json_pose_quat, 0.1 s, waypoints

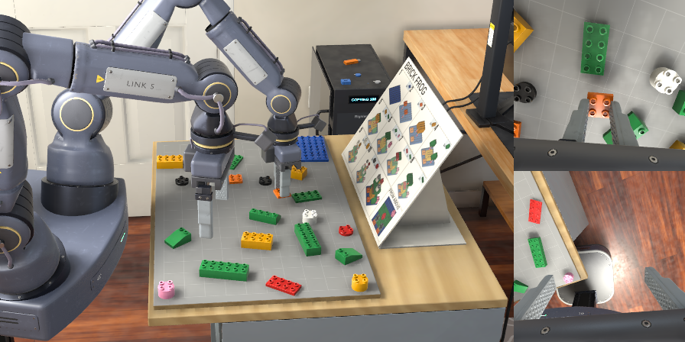R 422 -161 287, 0 0 -100, 0 -100 0, 110. L 467 322 58, 0 0 -100, 47 -88 0, 25. Base. Camera 689 -1326 1031, -15 86 -49, 99 17 1
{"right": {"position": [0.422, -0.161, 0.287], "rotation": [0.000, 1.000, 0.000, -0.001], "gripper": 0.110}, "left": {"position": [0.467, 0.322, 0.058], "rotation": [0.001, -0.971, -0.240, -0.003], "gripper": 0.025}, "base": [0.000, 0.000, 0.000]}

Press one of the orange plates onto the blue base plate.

{"right": {"rotation": [0.000, 1.000, 0.000, 0.000]}, "left": {"position": [0.463, 0.347, 0.070], "rotation": [0.002, -0.969, -0.246, 0.000], "gripper": 0.000}, "base": [0.000, 0.000, -0.001]}
